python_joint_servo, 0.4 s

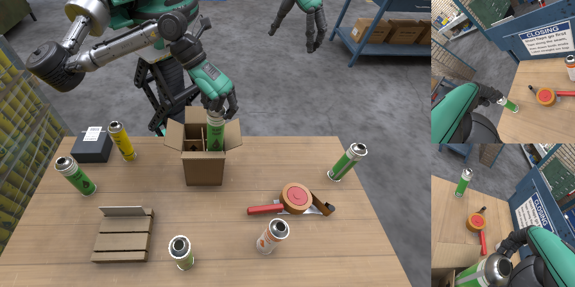R joints 58 59 -43 113 62 -80 29, 502 -225 387, 0 0 -100, 97 25 -1, 46, tips 15 14 124, 24 75 126, 7 76 125, -10 43 56, -22 42 51. L joints 91 12 -59 80 50 -101 54, 553 -7 521, 0 0 -100, -100 0 0, 96, tips 15 12 123, 21 -106 124, 4 -106 125, -13 -107 122, -28 -104 102. Torso joints 374. Base. Camera 783 -551 784, -40 47 -78, 73 68 3
right.servo_j([1.009, 1.030, -0.753, 1.970, 1.091, -1.395, 0.504])
right.gripper.move(0.046)
right.move_thumb(0.015, 0.014, 0.124)
right.move_index(0.024, 0.075, 0.126)
right.move_middle(0.007, 0.076, 0.125)
right.move_ring(-0.010, 0.043, 0.056)
right.move_little(-0.022, 0.042, 0.051)
left.servo_j([1.594, 0.211, -1.037, 1.396, 0.875, -1.766, 0.941])
left.gripper.move(0.096)
left.move_thumb(0.015, 0.012, 0.123)
left.move_index(0.021, -0.106, 0.124)
left.move_middle(0.004, -0.106, 0.125)
left.move_ring(-0.013, -0.107, 0.122)
left.move_little(-0.028, -0.104, 0.102)
torso.move(0.374)
base.move(0.000, 0.000, 0.000)

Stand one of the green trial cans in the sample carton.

right.servo_j([0.845, 1.058, -0.804, 1.981, 0.971, -1.221, 0.531])
right.gripper.move(0.032)
right.move_thumb(0.016, 0.030, 0.122)
right.move_index(0.023, 0.067, 0.124)
right.move_middle(0.006, 0.068, 0.124)
right.move_little(-0.021, 0.041, 0.051)
